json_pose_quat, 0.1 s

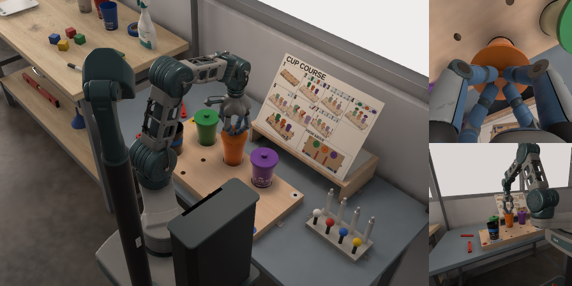R 226 -447 153, 0 0 -100, 25 -97 0, 16, tips 0 -18 156, 17 0 156, 0 17 156, -17 0 156. Base. Camera -644 438 1226, 55 -49 -68, -67 -74 0
{"arm": {"position": [0.226, -0.447, 0.153], "rotation": [0.002, -0.992, -0.124, 0.001], "gripper": 0.016, "thumb": [0.000, -0.018, 0.156], "index": [0.017, 0.000, 0.156], "middle": [0.000, 0.017, 0.156], "ring": [-0.017, 0.000, 0.156]}, "base": [0.000, 0.000, 0.000]}

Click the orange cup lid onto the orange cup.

{"arm": {"position": [0.226, -0.448, 0.147], "gripper": 0.001, "thumb": [0.000, -0.007, 0.151], "index": [-0.001, 0.002, 0.146], "middle": [0.000, -0.002, 0.145], "ring": [0.001, 0.002, 0.146]}}
